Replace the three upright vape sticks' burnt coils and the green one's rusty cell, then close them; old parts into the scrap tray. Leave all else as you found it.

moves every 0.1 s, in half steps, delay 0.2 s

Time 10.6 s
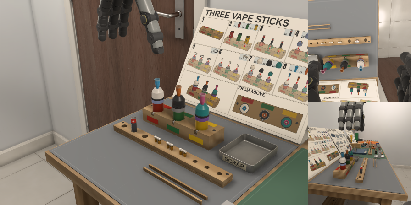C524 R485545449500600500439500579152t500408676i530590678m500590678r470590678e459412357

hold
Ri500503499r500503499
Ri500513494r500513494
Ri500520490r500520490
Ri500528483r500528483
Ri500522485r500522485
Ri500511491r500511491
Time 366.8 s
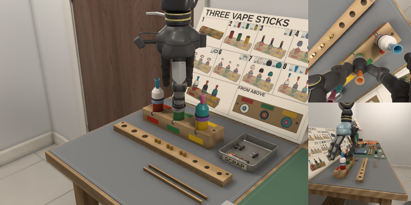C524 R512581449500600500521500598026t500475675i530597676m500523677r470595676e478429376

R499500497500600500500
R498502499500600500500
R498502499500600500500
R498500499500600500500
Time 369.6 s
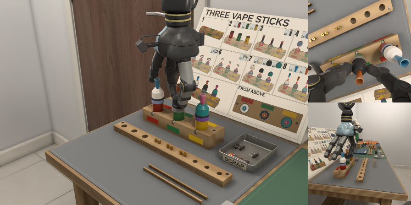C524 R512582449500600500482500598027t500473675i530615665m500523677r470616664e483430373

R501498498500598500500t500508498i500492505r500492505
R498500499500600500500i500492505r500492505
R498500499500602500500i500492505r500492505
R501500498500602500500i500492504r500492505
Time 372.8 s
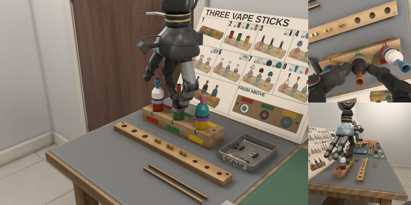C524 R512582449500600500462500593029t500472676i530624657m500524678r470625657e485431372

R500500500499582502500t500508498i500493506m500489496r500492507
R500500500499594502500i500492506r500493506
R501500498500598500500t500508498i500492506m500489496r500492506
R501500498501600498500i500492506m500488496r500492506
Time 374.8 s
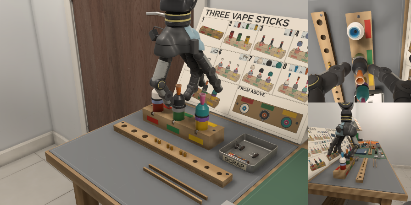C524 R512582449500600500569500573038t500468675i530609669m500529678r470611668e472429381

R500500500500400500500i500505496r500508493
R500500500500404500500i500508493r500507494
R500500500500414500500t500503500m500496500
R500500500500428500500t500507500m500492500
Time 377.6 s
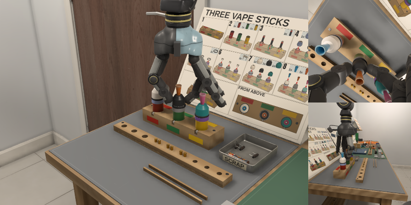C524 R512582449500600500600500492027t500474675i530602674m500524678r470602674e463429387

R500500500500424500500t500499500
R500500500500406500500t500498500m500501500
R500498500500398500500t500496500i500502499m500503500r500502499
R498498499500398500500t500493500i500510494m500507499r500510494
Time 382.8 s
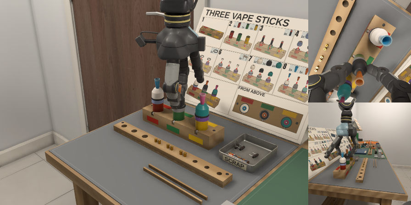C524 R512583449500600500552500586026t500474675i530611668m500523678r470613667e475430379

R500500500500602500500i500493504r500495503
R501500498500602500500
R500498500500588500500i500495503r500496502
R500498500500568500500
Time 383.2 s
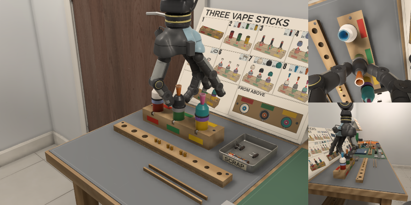C524 R512583449500600500597500524026t500474675i530602673m500523678r470606671e466429385

R501498498500544500500i500497501r500495503
Ri500499500r500495502
Ri500499500
Ri500497501
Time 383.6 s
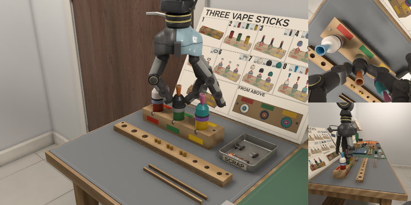C524 R512583449500600500599500489026t500474675i530598675m500523678r470601674e463430387

Rr500496501
R500498500500498500500t500504499i500499500m500494498r500499501
R500498500500494500500t500499500i500502499m500500501r500501500
R498500499500480500500m500501500
R498500499500460500500t500499500
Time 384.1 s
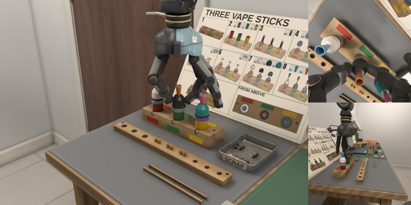C524 R512583449500600500600500490027t500474676i530596676m500524678r470597675e463430387

R501500498500436500500t500499500m500500499
R501500498500414500500t500498500m500501500
R499500497500400500500t500494500i500504498m500505500r500504498
R498498499500398500500t500494500i500514492m500507500r500515491
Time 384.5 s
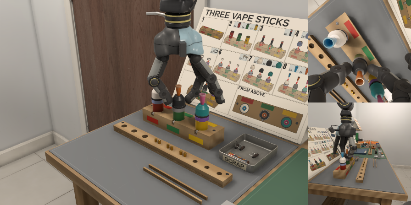C524 R512583449500600500596500528030t500472676i530598675m500525678r470598675e468429384

R500498500500398500500t500496500i500516490m500505500r500516490
R500500500500398500500i500516489r500516489
R500500500499398502500i500513491r500513490
R500500500500400500500i500511491m500499500r500511491
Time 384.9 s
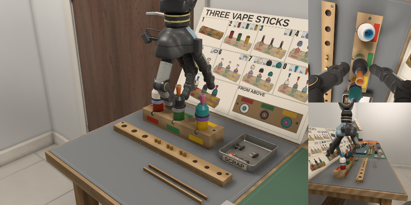C524 R512582449501600500548500588041t500467676i530611667m500531678r470612667e476430378

R501500498500410500500t500504500m500496500
R498500499500424500500t500505500m500495500
R500500500500446500500m500495500
R500500500500468500500t500505500m500495500
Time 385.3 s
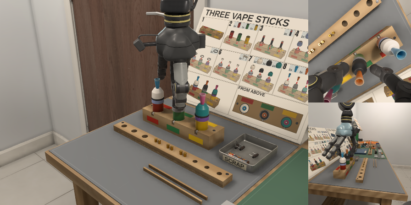C524 R512582449500600500478500598038t500468676i530620661m500529678r470624657e484431373

R500500500500490500500t500505500m500495500
R500500500500508500500t500505500m500496500
R500500500500532500500t500502499i500505496m500496498r500499501
R500500500500556500500t500504498i500502498m500491497r500495504
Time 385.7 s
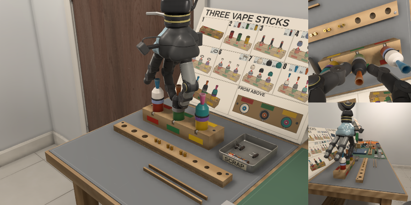C524 R512582449500600500459500591029t500473676i530619662m500525678r470624657e485431372

R500500500500578500500t500507497i500497502m500487495r500493506
R502500501500592500500i500493506r500492506
R502500501500600500500t500508498i500494505m500487496r500492506
R500500500500602500500i500496503r500492506
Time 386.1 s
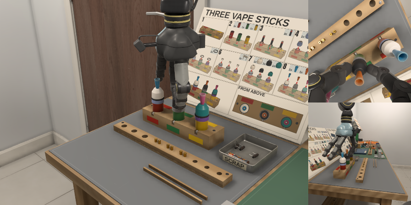C524 R512583449500600500506500600026t500474675i530615665m500523678r470619661e479430376

R500498500500602500500i500496503r500492505
R500498500500602500500i500497502r500492505
R500500500500602500500r500492505
R500500500500602500500r500492505
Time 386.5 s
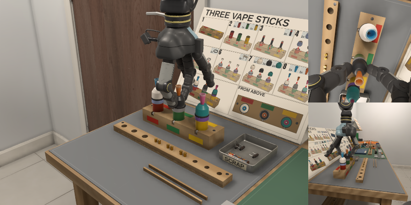C524 R512583449500600500574500567026t500474675i530610669m500523678r470610668e470430382

R500500500500588500500i500499500r500492504
R500500500501568498500i500499501m500488496r500492504
R500500500501540498500t500503499m500494498r500499501
R500500500500510500500t500499500i500501500m500500501r500505498
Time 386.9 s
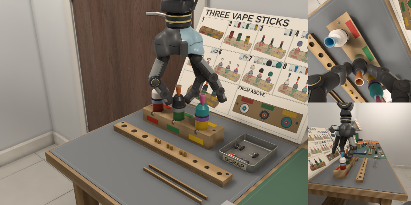C524 R512583449500600500600500502026t500474675i530607671m500523678r470600673e463430387

R500500500500482500500m500501500
R498500499500460500500t500499500
R499500497500436500500t500499500m500501499
R501500498500412500500t500498500
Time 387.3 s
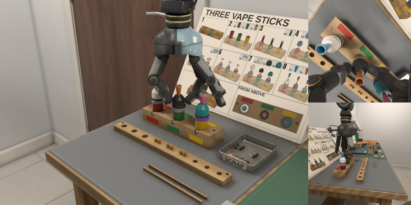C524 R512583449500600500600500501029t500473676i530607671m500525678r470603672e464430387

R501498498500400500500t500495500i500504497m500505500r500503498
R498498499500398500500t500494500i500506496m500506500r500512492
R498500499500398500500t500496500i500513490r500516489
R501500498500398500500i500512491r500514490
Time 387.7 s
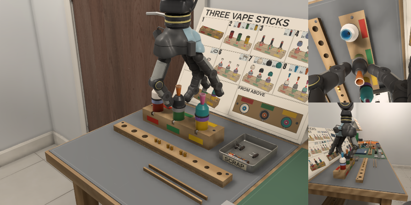C524 R512583449500600500578500563035t500470676i530607671m500528678r470605671e471429381

R501500498500398500500t500499500i500508494r500510492
R500500500500400500500i500511491r500507494
R500500500500410500500t500504500m500497500
R500500500500424500500t500505500m500493500r500502498
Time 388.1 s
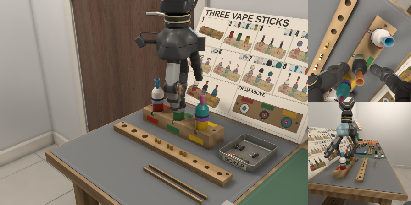C524 R512583449500600500511500599042t500467676i530617664m500532678r470622659e480430375

R500500500500446500500m500490500
R500500500500468500500t500505500m500496500
R500500500500490500500t500505500m500496500
R501500498500508500500t500501500
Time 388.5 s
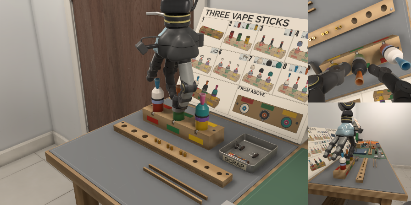C524 R511583449500600500461500592030t500471676i530624658m500524678r470624657e485431372

R500500500500532500500t500503499i500498501m500493498r500497503
R500500500499556502500t500505498i500494505m500488496r500494505
R500500500499578502500t500507497i500491508m500487495r500493506
R502500501500594500500i500492506r500492506
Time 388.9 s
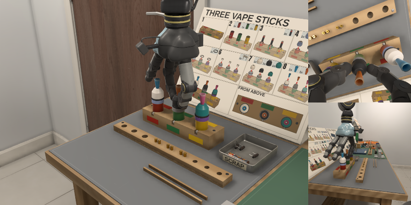C524 R512583449500600500474500596028t500473676i530622660m500524678r470623658e483431374

R500500500500600500500t500508498i500494504m500487496r500492506
R500498500500602500500i500495504r500492506
R501498498500602500500i500493504r500492505
R500500500500602500500i500493504m500487496r500492505
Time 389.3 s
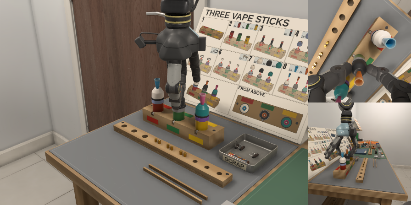C524 R512583449500600500543500590026t500473675i530611668m500523677r470614665e474430379

R500500500500602500500i500495503r500492505
R500500500500600500500t500507498i500495503r500492505e465500525
R500500500500588500500i500495503r500492504
R500500500500570500500i500497502r500493503
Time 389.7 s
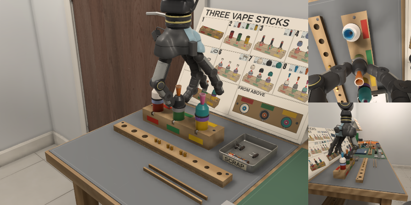C524 R512583449500600501594500533026t500474675i530604672m500523678r470604672e466429385

R500500500498542499500
R500500500498516499500r500497502
hold
Rt500504499i500501499m500491498r500498501
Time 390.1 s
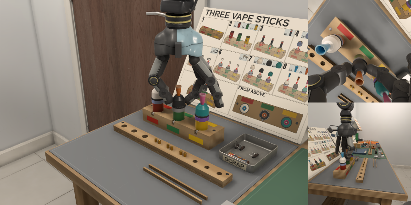C524 R512583449500600500599500489026t500474675i530601674m500523678r470596675e462430388

Rt500502499i500503498m500494498r500501499
Ri500504497r500505497
R498500499i500503498m500494498r500508496
Rr500507497
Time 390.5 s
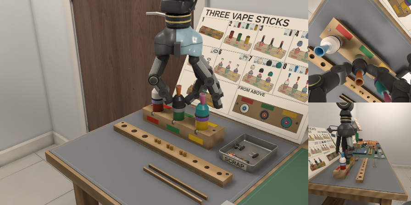C524 R512583449500600500599500489027t500473676i530603673m500523678r470596675e462430388

hold
Rt500504499i500499500m500492498
Rt500505499i500497501m500491498r500497501
Rt500506499i500496502m500489497r500496502
R500502500t500504499m500492498r500498501
R500502500500496500500t500501499i500501500m500498499r500502499
R498500499500488500500t500499500i500503499m500501500r500503499
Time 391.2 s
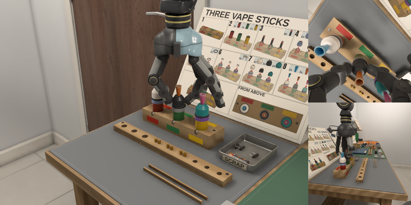C524 R512583449500600500599500489027t500473676i530601674m500523678r470600674e462430388

R498500499500470500500t500499500
R500500500500448500500t500498500m500501500
R501500498500424500500t500498500
R501500498500406500500t500496500m500503500
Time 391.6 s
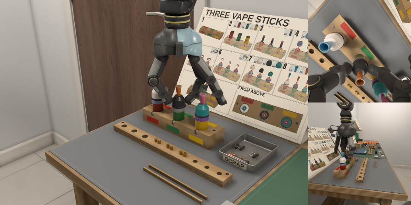C524 R512583449500600500599500513030t500472675i530604672m500526678r470604672e464430386

R499500497500400500500t500495500i500507495m500506500r500508495
R498500499499398502500i500513491r500513491
R500500500499398502500i500514490r500513491
R501500498500398500500i500513490m500501500r500512491
